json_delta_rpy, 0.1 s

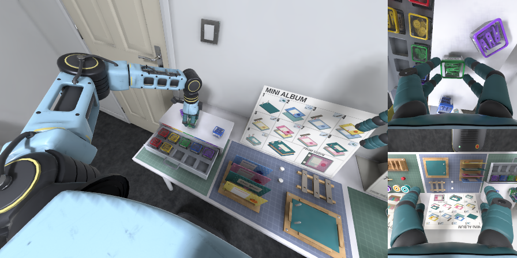R 356 -220 1232, 0 0 -100, 0 100 0, 112, tips 19 -66 131, 19 66 131, -19 66 131, -19 -66 131. L 511 245 898, 0 0 -100, 98 20 0, 41, tips 19 29 131, 19 -29 131, -19 -29 131, -19 29 131. Base. Head 27 52. Camera 120 34 1403, 55 28 -79, 45 -89 0

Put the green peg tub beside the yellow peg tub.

{"left": {"position": {"x": -0.1, "y": -0.4, "z": 1.1}, "grip": 0.21, "thumb": {"thumb_x": 0.0, "thumb_y": -3.7, "thumb_z": -0.9}, "index": {"index_x": 0.0, "index_y": 5.0, "index_z": -2.4}, "middle": {"middle_x": 0.0, "middle_y": 5.1, "middle_z": -2.7}, "ring": {"ring_x": 0.0, "ring_y": -5.0, "ring_z": -2.4}}}
